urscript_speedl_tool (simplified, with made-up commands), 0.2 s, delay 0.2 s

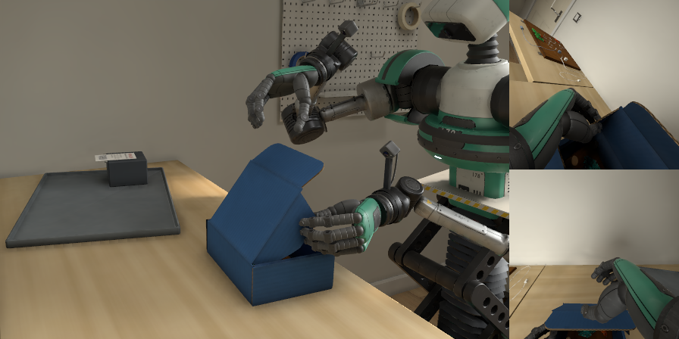R 46 144 871, -11 78 -61, -97 -23 -11, 55, tips 15 12 124, 21 82 126, 4 82 125, -12 83 122, -27 85 109. L 93 300 770, -99 14 -3, -3 0 100, 1, tips 15 -36 124, 20 -51 125, 4 -53 125, -12 -56 121, -28 -49 110. Base. Camera 430, 0 26 97, 100 -1 0

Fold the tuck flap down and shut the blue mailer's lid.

right: speedl(in_tool([0.026, 0.015, 0.079, 0.39, -0.39, -0.40]), a=5)
right: rq_move(107)
right: set_thumb([0.000, 0.000, 0.000])
right: set_index([0.000, 0.000, 0.000])
right: set_middle([0.000, 0.000, 0.000])
right: set_ring([0.000, 0.000, 0.000])
right: set_little([0.000, 0.000, 0.000])
left: speedl(in_tool([0.000, 0.000, 0.000, 0.00, 0.00, 0.00]), a=5)
left: rq_move(255)
left: set_thumb([0.000, 0.000, 0.000])
left: set_index([0.000, 0.000, 0.000])
left: set_middle([0.000, 0.000, 0.000])
left: set_ring([0.000, 0.000, 0.000])
left: set_little([0.000, 0.000, 0.000])
set_base([0.000, 0.000, 0.00])
